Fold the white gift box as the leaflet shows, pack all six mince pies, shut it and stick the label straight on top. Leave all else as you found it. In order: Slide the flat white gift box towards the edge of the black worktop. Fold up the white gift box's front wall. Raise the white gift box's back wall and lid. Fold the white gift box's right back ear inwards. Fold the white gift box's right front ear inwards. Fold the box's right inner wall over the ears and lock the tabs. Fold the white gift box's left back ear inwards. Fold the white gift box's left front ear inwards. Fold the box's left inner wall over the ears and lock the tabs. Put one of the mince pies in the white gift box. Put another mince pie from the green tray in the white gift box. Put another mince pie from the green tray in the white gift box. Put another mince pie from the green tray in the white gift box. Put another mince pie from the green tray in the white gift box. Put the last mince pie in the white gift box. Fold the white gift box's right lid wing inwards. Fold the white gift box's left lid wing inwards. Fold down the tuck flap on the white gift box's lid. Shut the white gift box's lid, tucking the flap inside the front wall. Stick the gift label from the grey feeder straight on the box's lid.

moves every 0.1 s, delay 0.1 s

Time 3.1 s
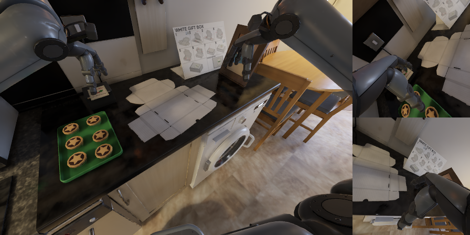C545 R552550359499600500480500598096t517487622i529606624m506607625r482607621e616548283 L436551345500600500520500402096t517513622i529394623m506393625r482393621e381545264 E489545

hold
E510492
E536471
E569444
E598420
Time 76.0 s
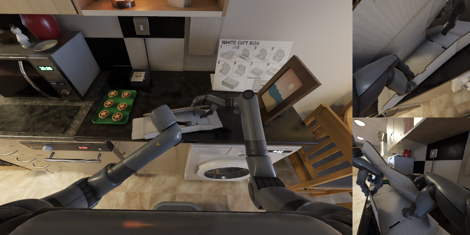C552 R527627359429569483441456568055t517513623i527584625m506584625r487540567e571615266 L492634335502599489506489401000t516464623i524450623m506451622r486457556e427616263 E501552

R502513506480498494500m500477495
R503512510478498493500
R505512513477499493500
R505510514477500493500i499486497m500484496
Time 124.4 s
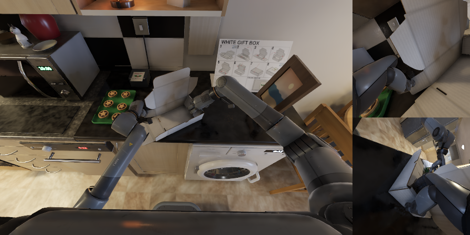C552 R525638370479590539410498456025t516528623i526571625m506569624r487541560e594588286 L459633362518590539516536408000t516456621i524443626m506444626r486457556e424620239 E501552

R502502502498501503500t504520494i499487497m500488496
R501502502498501503500
R502502502498500504500t504521493i499487497m500487495r500501499
R502502502498500504500t504522493i499487497
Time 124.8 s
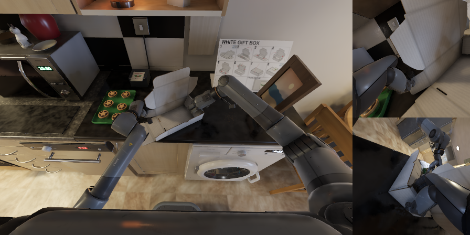C552 R526638370475590537410493456023t516529622i526570625m506568624r487541559e593588286 L459633362518590539516536408000t516456621i524443626m506444626r486457556e424620239 E501552

R502502502498501503500t504524492i499486497m500486495
Rt504524492i499485496m500485494r500500499
Rt505525491
hold
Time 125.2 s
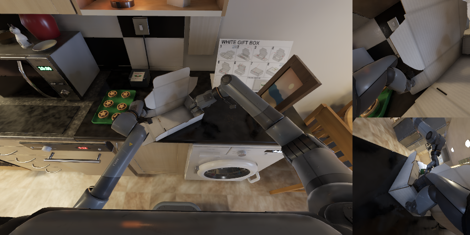C552 R526637370471589535411488456021t516531622i526569625m506567624r487542558e593589286 L459633362518590539516536408000t516456621i524443626m506444626r486457556e424620239 E501552

Rt505526490i499484495m500484493
hold
hold
hold
R501501501499500501500
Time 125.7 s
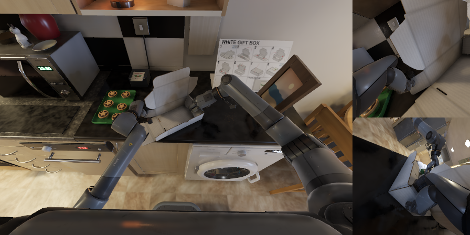C552 R526638370471589535411488456020t516531622i525569625m506567624r487542557e593589286 L459633362518590539516536408000t516456621i524443626m506444626r486457556e424620239 E501552

R501501501498500503500
R501501502498501503500
R500501501499501503500
R500501501m500484493r500501499
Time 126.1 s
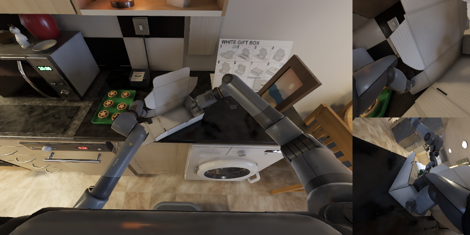C552 R526637370468589533411484457020t516532622i525568624m506567624r487542557e592589286 L459633362518590539516536408000t516456621i524443626m506444626r486457556e424620239 E501552

hold
hold
R500501501499500501500
R501501501499500502500
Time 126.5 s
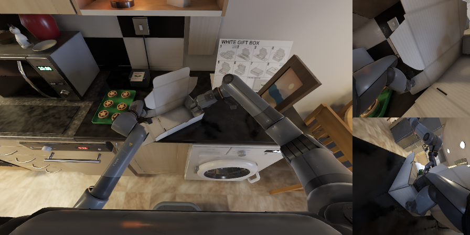C552 R526637370467589533411483457019t516531622i525568624m506567624r486543557e592589286 L459633362518590539516536408000t516456621i524443626m506444626r486457556e424620239 E501552

R501501501499500503500
R500500501
R500500501499500501500 Lt504473485m500514492
hold
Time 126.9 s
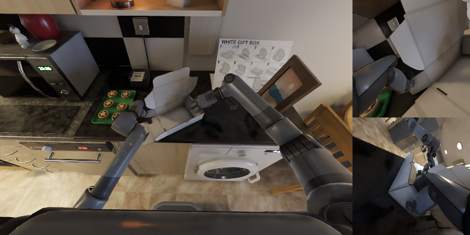C552 R526637370465588532412480457019t516531622i525567624m506566624r486543557e592589286 L459633362518590539516536408000t516456621i524443626m506444626r486457556e424620239 E501552

hold
R500501494500505501500 L501504502499502500500
R501500488500509501500 L501503504499503500500
R501500485499509500500 L501502505499503500500
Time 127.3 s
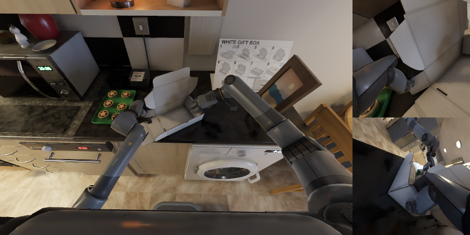C552 R527637369466588533410480461019t515531622i525567624m506566624r486543557e593590284 L459633362519590538515536408000t515456621i524443626m506444625r486457556e424620239 E501552

R500500485500509500500t507526490i499487496m500484492 L501502505500503500500
R499500485500510501500 L500502506500503500500
R498500484500510501500 L500501505499503500500
R498501485500510500500e514500480 L501501505499503500500
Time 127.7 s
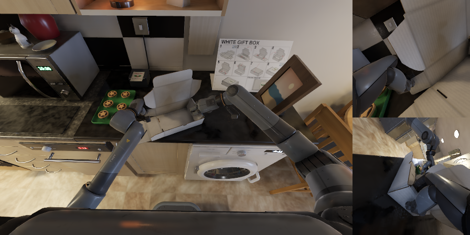C552 R527637362471588537406480474018t516531622i525566624m506565623r486543557e600592275 L459633364521591537511535407000t515456621i524443626m506444626r486457556e421619242 E501552

R498501485500509500500 L500501504500503500500
R498501485500509501500 L501501504500503500500
R498501484500510501500 L501501505500503500500
R498501484500510500500 L502501505500504500500
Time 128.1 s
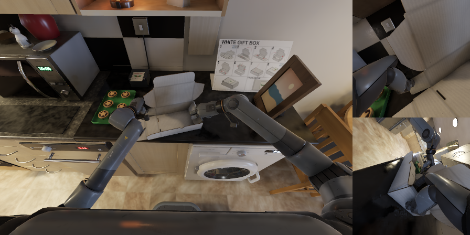C552 R526637355476588541403479488018t516531622i525566624m506565623r486543557e606593266 L459633366523591535507534406000t515456621i524443626m506444626r486457556e419618244 E501552

R498502485500510500500 L503502504499503500500
R498502485500510500500 L503502504499503500500
R497502486500509500500 L502502504500503500500
R498502491500506501500
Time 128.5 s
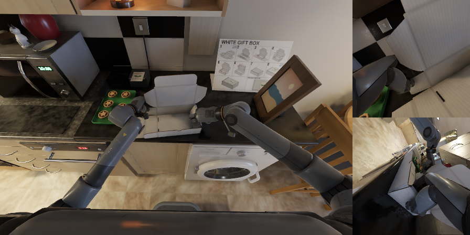C552 R526637349483588544402480502017t516531622i525565624m506565623r486543557e609594258 L461633368525591533502533406000t515456621i524443626m506443626r486457556e417617247 E501552

L501502501
hold
hold
R500502502500498499500t504513496i500495499m500492497 Lt506473486i498520492m500516492
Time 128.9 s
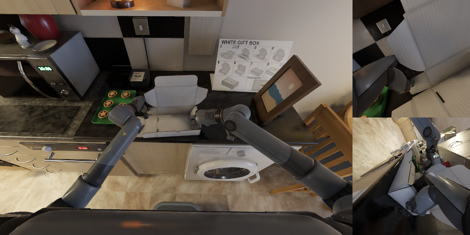C552 R525637347484588545402479505017t516532622i525565624m506565623r486543557e609595255 L461633368525591533501534406000t514456621i524443626m506443626r486457556e416617248 E501552

R499502503500496497500t500501500i500500501m500499500
R499502504500495497500t500499500i500501500m500501500
R499502505499494497500t500499500i500501500m500502500
R499503505499494497500t500500499i500502499m500503500
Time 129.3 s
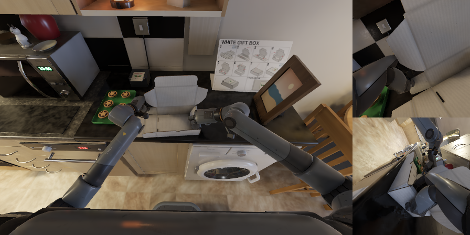C552 R525637348484588544402483499022t516528623i525568624m506566623r486543557e609594258 L461633368525591533502534406000t515456621i524443626m506443626r486457556e416617248 E501552

R499502505500495497500t500500499
R499501503500497498500
Rm500499500
hold
